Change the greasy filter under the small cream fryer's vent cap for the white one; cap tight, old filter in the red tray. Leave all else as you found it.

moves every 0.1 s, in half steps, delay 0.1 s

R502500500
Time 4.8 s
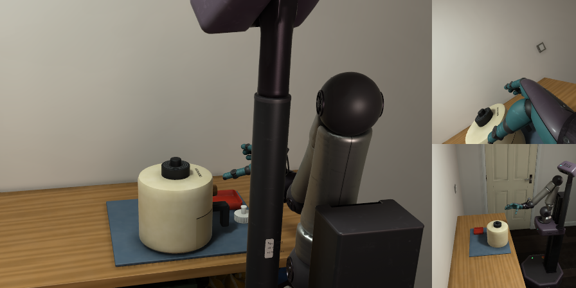C520 R517626570415522547540472587096t515488623i521606624m504606625r487607622l472604602e555560464

R502496500
R502488500e500488500
R502476500e500476502
R500462500e499460504
R500450500e500452498
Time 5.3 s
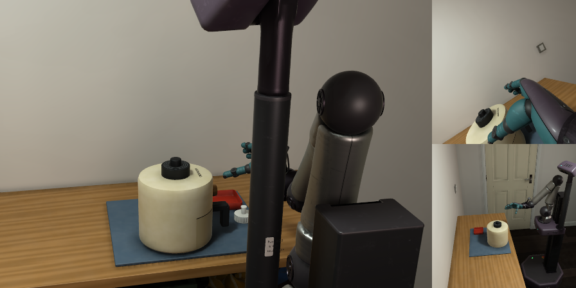C520 R517625570415522547540472587096t515488623i521606624m504606625r487607622l472604602e555559464

R502438500e501450487
R502432500e502450483
R502436500e501448489
R502442500e501446496
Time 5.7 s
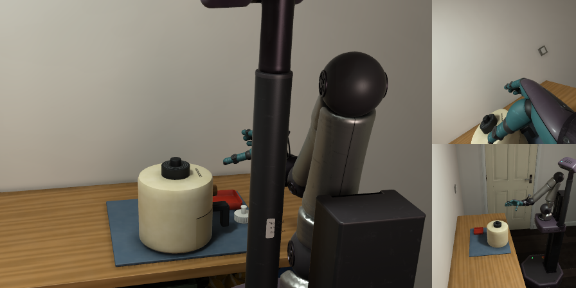C520 R517615570415522547540472587096t515488623i521606624m504606625r487607622l472604602e555551462

R502446500e500446500
R502444500e502446500
R502446500e499444504
R502446500e499442504
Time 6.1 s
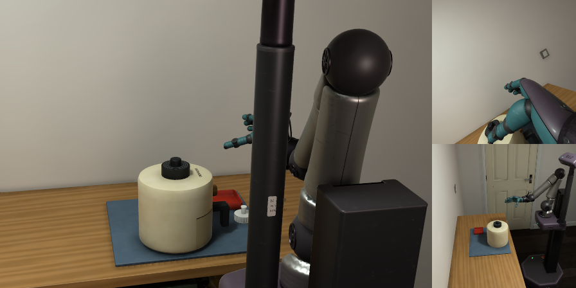C520 R517606570415522547540472587096t515488623i521606624m504606625r487607622l472604602e556542461

R502446501e499442504
R502444501e500444500
R502444500e500446500
R502444500e500446500
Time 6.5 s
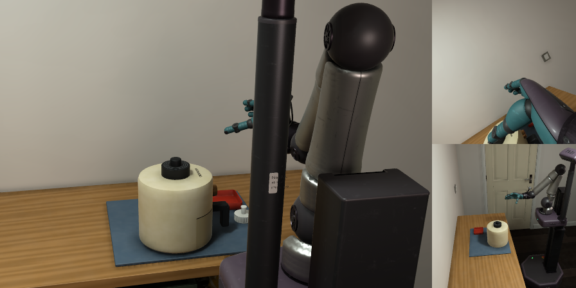C520 R517597570415522547540472587096t515488623i521606624m504606625r487607622l472604602e556533462

R502444500e500446500
R500444500e500446500
R500446500e500444502
R502446500e499444504
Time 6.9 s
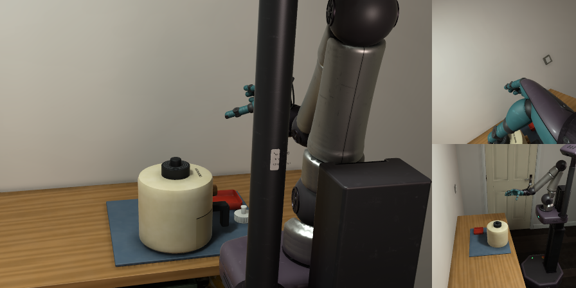C520 R517586570415522547540472587096t515488623i521606624m504606625r487607622l472604602e556521462

R502448500e500442506
R502454500e498440515
R502466500e499448519
R502478500e498466515
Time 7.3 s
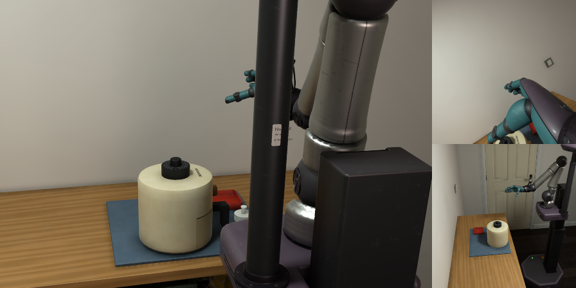C520 R517579570415522547540472587096t515488623i521606624m504606625r487607622l472604602e555514462

Re500486506
hold
hold
B499501502
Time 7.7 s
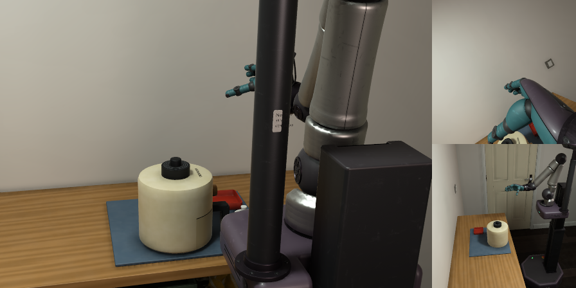C520 R517576570415522547540472587096t515488623i521606624m504606625r487607622l472604602e555510465

B493506513
B484515530
R499498494 B476522544
B475523546
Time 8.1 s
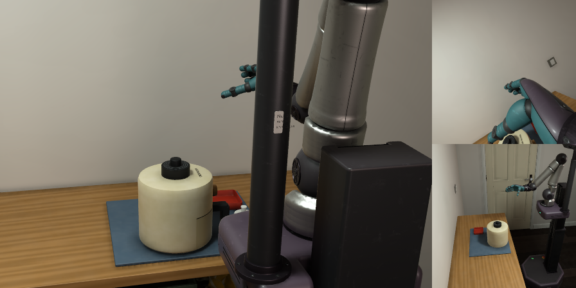C520 R512577566413522543537472589096t515488623i521606624m504606625r487607622l472604602e554510461

B481518535
B491508516
hold
hold
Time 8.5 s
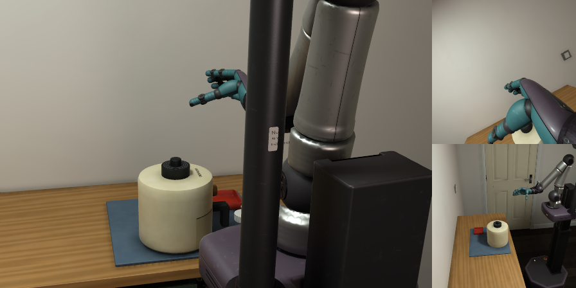C520 R496576548409522535528471592096t515488623i521606624m504606625r487607622l472604602e549510451

hold
hold
hold
hold
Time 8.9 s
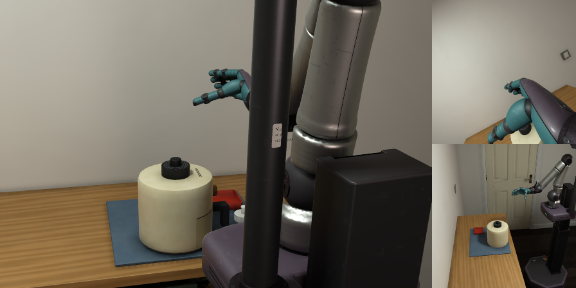C520 R498576551409522535528472592096t515488623i521606624m504606625r487607622l472604602e550510452

hold
hold
hold
Ri501500500r500489501l500498501
Ri502500500m501500500r500458494l502476507
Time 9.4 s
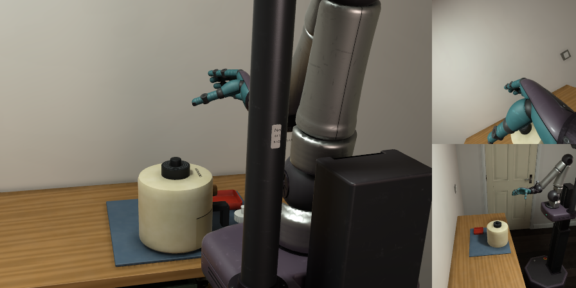C520 R497576551409522535528472592096t515488623i521606624m504606625r487606622l472604602e549510452

Rm502500500r502436467l506446496
Ri502500500m502500500r503448447l507438468
Rr502475456l504461454
Rl502488462
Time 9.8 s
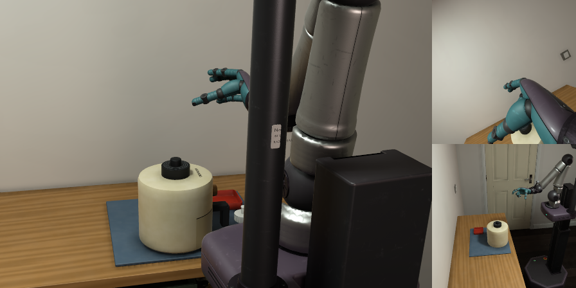C520 R497576551409522535528472592096t515488623i523605624m506606625r490540581l478542587e549510452

hold
Rr500501495l501501494
R501506512493504498500
R498516532481508497500t500501500m500499500l500500499
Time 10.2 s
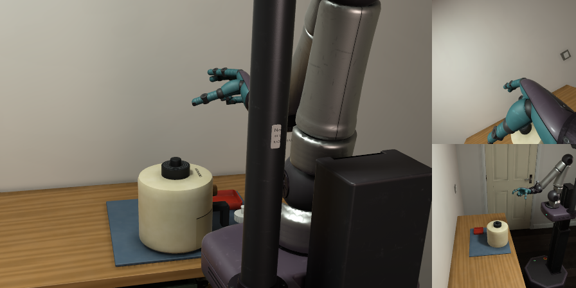C520 R497577551409523535529472592096t515488623i524605624m506606625r490540567l479539560e549510452

R493530564461518491500
R490542593443530487500
R491540587443530487500
R493526553e486496518
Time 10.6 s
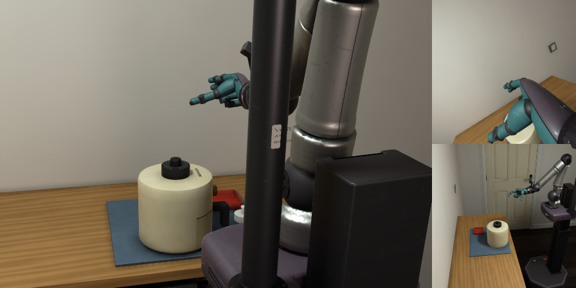C520 R497582562415535539538491592096t515489623i524605624m506606625r490540566l479539560e549509454

R497510521483510496500e482500502
Re480500493
hold
Re480500493
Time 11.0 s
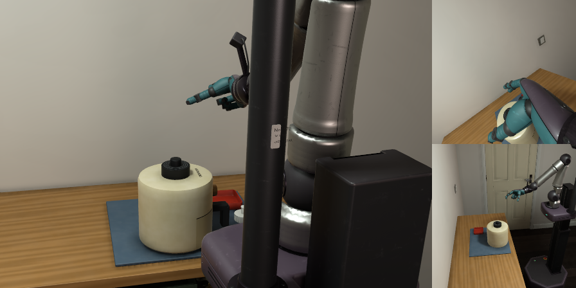C520 R496585567418541539543501590096t515489623i524605624m506606625r490540566l479539560e547509457

hold
R502500500e475502492
Re475502492
Re473502490
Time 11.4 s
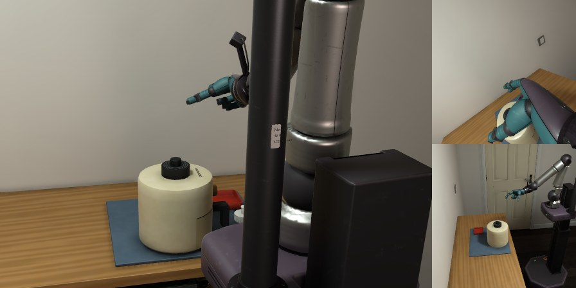C520 R496584567418541539544501590096t515489623i524605624m506606625r490540566l479539560e544509456

Re473502492
Re473502492
R503502503496502499500i500499500m500499500
R501506512491506498500e486500503
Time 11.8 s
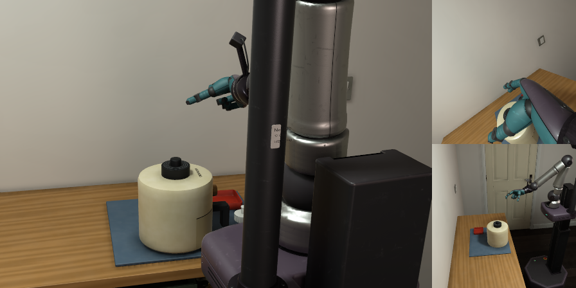C520 R496585566418541539544501590096t515489623i524605624m506606625r490540566l479539560e539509454

R499510521484510496500e495498514
R497514528480512495500e499498519
R497512530478512495500e504496524
R497514530478514495500e504496526
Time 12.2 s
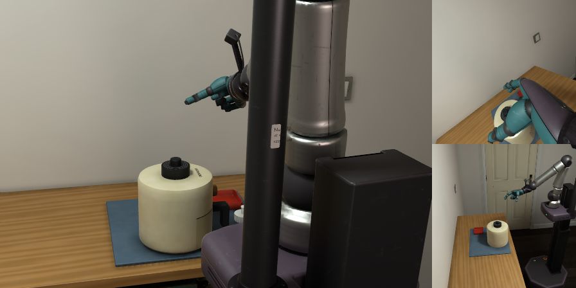C520 R495587570421547540548507587096t515489623i524604624m506605625r490540566l479539560e538509456

R499514529480514495500
R499514527480514493500
R497514528478514493500
R496512526480512495500
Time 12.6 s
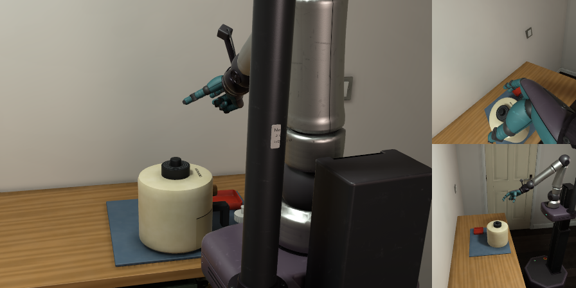C520 R495589575426554540555516582096t515489623i524604624m506605625r490540566l479539560e538509460

R499508519485508498500
hold
Re506498507
Re507498504
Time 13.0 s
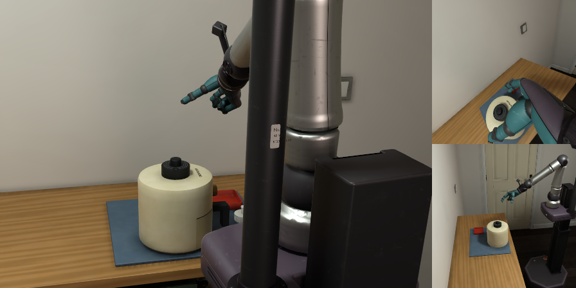C520 R494591578428558539559521578096t515489623i524604624m506605625r490540566l479539560e537509464

hold
Re509500502
Re509500504
Re511500503
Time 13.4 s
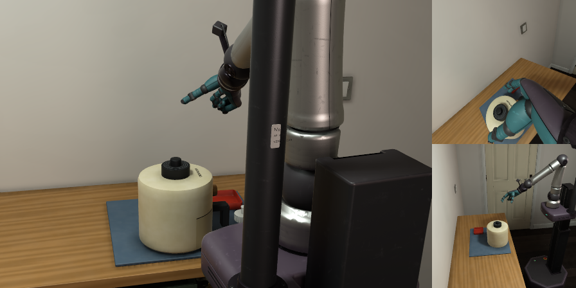C520 R494591578428558538559521578096t515489623i524604624m506605625r490540566l479539560e538508465

Re512498505
Re512498505
R504498499500502500500e514498505
Re514500505
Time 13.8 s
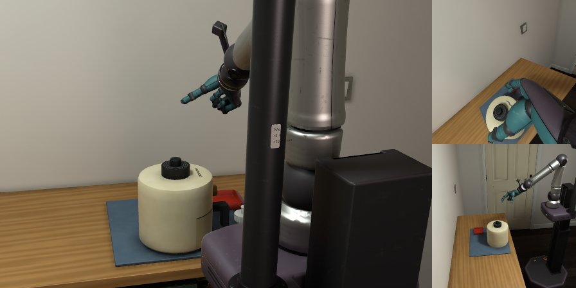C520 R494591578428558538559521578096t515489623i524604624m506605625r490540566l479539560e540508466

hold
Re512500505
hold
R499504511493506498500t500501501i500499501m500499500
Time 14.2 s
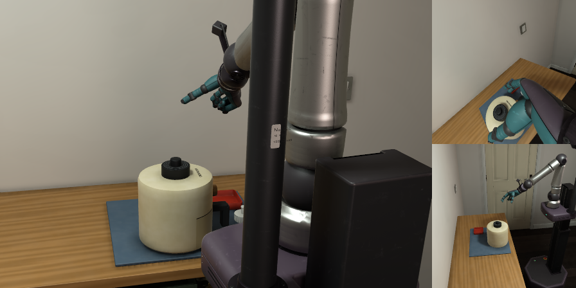C520 R494591578429558539560521577096t515489623i524604624m506605625r490540566l479539560e542508466

R493514531477518491500e543502574
R487526549462530487500e551508619
R484538558448538482500t500502500m500499500e536518652
R474554560438548476500t500501500e512538687
